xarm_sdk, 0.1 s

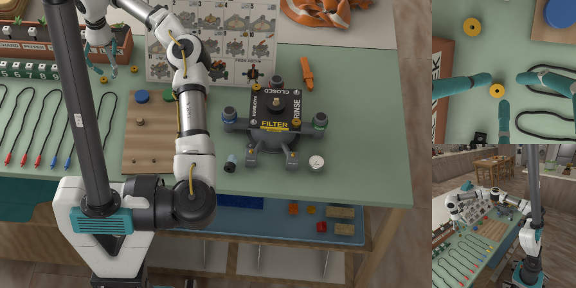R 681 116 65, 0 0 -100, -93 37 0, 36, tips 0 -24 200, 21 12 199, -21 12 199. Base. Camera -538 -305 1411, 57 4 -82, 4 -100 -2
arm.set_servo_cartesian([680.9, 116.4, 65.0, 179.9, -0.1, -111.5])
arm.set_gripper_position(173)
arm.move_thumb(0.0, -24.2, 199.5)
arm.move_index(20.8, 12.4, 199.4)
arm.move_middle(-20.8, 12.3, 199.2)
base.move(0.0, 0.0, 0.0)

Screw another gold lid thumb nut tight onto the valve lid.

arm.set_servo_cartesian([687.1, 141.3, 43.9, 180.2, 0.3, -105.5])
arm.move_thumb(0.0, -24.1, 199.6)
arm.move_index(20.4, 12.3, 199.5)
arm.move_middle(-21.5, 12.4, 199.2)
